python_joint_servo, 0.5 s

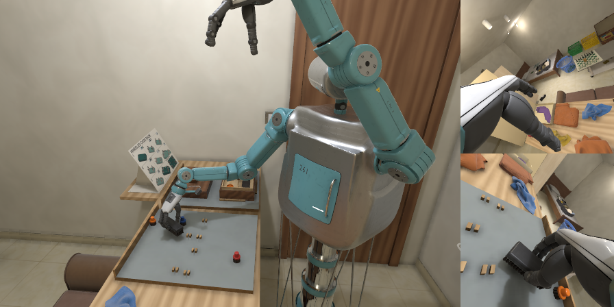R joints 15 28 11 75 44 -64 -36, 482 -439 82, 0 -1 -100, 97 26 0, 35, tips 15 21 124, 23 71 125, 7 71 125. L joints 146 -22 2 11 0 -107 22, 442 8 828, 20 -1 -98, -98 0 -20, 96, tips 15 12 123, 21 -106 124, 4 -106 125. Torso joints 488. Base. Camera 801 566 847, -49 -78 -39, -85 53 -1
right.servo_j([0.267, 0.491, 0.196, 1.307, 0.775, -1.112, -0.627])
right.gripper.move(0.035)
right.move_thumb(0.015, 0.021, 0.124)
right.move_index(0.023, 0.071, 0.125)
right.move_middle(0.007, 0.071, 0.125)
left.servo_j([2.546, -0.385, 0.034, 0.198, 0.007, -1.860, 0.391])
left.gripper.move(0.096)
left.move_thumb(0.015, 0.012, 0.123)
left.move_index(0.021, -0.106, 0.124)
left.move_middle(0.004, -0.106, 0.125)
torso.move(0.488)
base.move(0.000, 0.000, 0.000)

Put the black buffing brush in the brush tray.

right.servo_j([-0.123, 0.473, 0.468, 1.778, 0.743, -1.221, -0.389])
right.gripper.move(0.020)
right.move_thumb(0.016, 0.040, 0.120)
right.move_index(0.022, 0.061, 0.123)
right.move_middle(0.006, 0.061, 0.122)
left.servo_j([2.546, -0.385, 0.034, 0.197, 0.007, -1.859, 0.391])
